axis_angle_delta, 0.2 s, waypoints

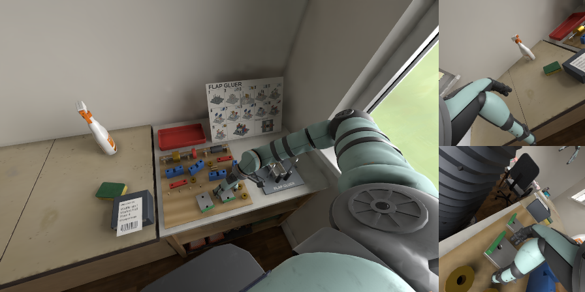R 356 -229 733, 0 0 -100, 10 99 0, 68, tips 13 -1 105, 18 80 105, 3 80 105. L 338 395 1030, -1 0 -100, -100 0 1, 81, tips 13 10 103, 18 -89 104, 3 -90 105. Base. Head -27 44. Camera 119 -37 1385, 56 -33 -76, -46 -89 5

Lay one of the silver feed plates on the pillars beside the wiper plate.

right position: 0.0 0.0 -0.5; rotation: -0.02 -0.46 -0.89 0.5; gripper: 5.9; thumb: 0.0 0.4 0.0; index: 0.0 -0.6 0.0; middle: 0.0 -0.5 0.0
left position: 0.0 0.0 0.0; rotation: 0.40 -0.71 -0.58 0.4
base: 0.0 0.0 0.0
